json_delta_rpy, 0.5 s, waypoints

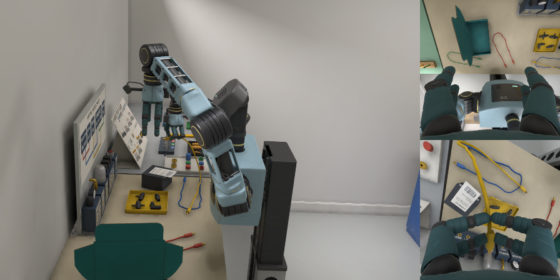R 273 -469 273, 0 2 -100, -39 92 2, 0, tips 19 -7 109, 19 9 109, -19 12 108, -19 -11 107. L 329 107 545, 0 0 -100, 0 -100 0, 112, tips 19 66 131, 19 -66 131, -19 -66 131, -19 66 131. Base. Camera 227 1510 1032, -5 -93 -35, -100 3 6

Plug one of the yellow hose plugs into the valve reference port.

{"right": {"position": {"x": 103.1, "y": -58.0, "z": -91.7}, "rotation": {"roll": -1.2, "pitch": 0.2, "yaw": -11.2}, "thumb": {"thumb_x": 0.0, "thumb_y": 17.4, "thumb_z": -18.1}, "index": {"index_x": 0.0, "index_y": -23.9, "index_z": -28.0}, "middle": {"middle_x": 0.0, "middle_y": -23.4, "middle_z": -26.5}, "ring": {"ring_x": 0.0, "ring_y": 21.9, "ring_z": -24.0}}, "left": {"position": {"x": 2.6, "y": 0.2, "z": -0.6}, "rotation": {"roll": 0.0, "pitch": 0.1, "yaw": 0.0}}}
